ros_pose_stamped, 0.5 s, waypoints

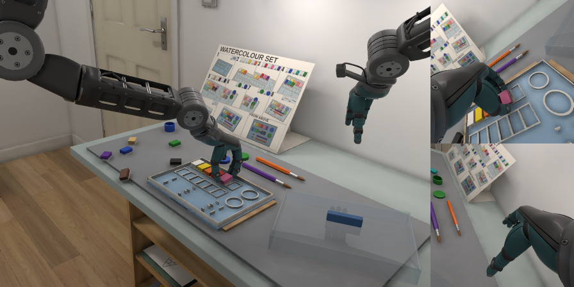R 286 -309 179, -1 0 -100, 99 14 -1, 96, tips 15 -12 123, 21 106 124, 4 106 125, -13 107 122. L 206 -19 41, 0 0 -100, -88 48 0, 34, tips 15 -22 125, 24 -71 126, 6 -71 125, -10 -43 56. Base. Camera -618 -257 507, 87 28 -41, 32 -95 3
right_pose: {position: {x: 0.2863, y: -0.3094, z: 0.1794}, orientation: {x: -0.657, y: -0.754, z: 0.003, w: 0.001}}
right_gripper: {position: 0.0960}
right_thumb: {thumb_x: 0.0150, thumb_y: -0.0120, thumb_z: 0.1231}
right_index: {index_x: 0.0211, index_y: 0.1056, index_z: 0.1242}
right_middle: {middle_x: 0.0040, middle_y: 0.1063, middle_z: 0.1253}
right_ring: {ring_x: -0.0125, ring_y: 0.1067, ring_z: 0.1216}
left_pose: {position: {x: 0.2063, y: -0.0188, z: 0.0413}, orientation: {x: -0.512, y: 0.859, z: 0.002, w: 0.000}}
left_gripper: {position: 0.0337}
left_thumb: {thumb_x: 0.0150, thumb_y: -0.0220, thumb_z: 0.1247}
left_index: {index_x: 0.0238, index_y: -0.0707, index_z: 0.1259}
left_middle: {middle_x: 0.0065, middle_y: -0.0707, middle_z: 0.1254}
left_ring: {ring_x: -0.0100, ring_y: -0.0426, ring_z: 0.0558}
base: {forward: 0.0000, left: 0.0000, turn_left: 0.000}

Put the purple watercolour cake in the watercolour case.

right_pose: {position: {x: 0.2864, y: -0.3087, z: 0.1795}, orientation: {x: -0.657, y: -0.754, z: 0.003, w: 0.001}}
left_pose: {position: {x: 0.2114, y: 0.0684, z: 0.0586}, orientation: {x: -0.565, y: 0.825, z: 0.002, w: 0.000}}
left_gripper: {position: 0.0371}
left_thumb: {thumb_x: 0.0151, thumb_y: -0.0199, thumb_z: 0.1249}
left_index: {index_x: 0.0239, index_y: -0.0721, index_z: 0.1259}
left_middle: {middle_x: 0.0064, middle_y: -0.0720, middle_z: 0.1254}
left_ring: {ring_x: -0.0100, ring_y: -0.0416, ring_z: 0.0608}
base: {forward: 0.0000, left: 0.0001, turn_left: 0.000}
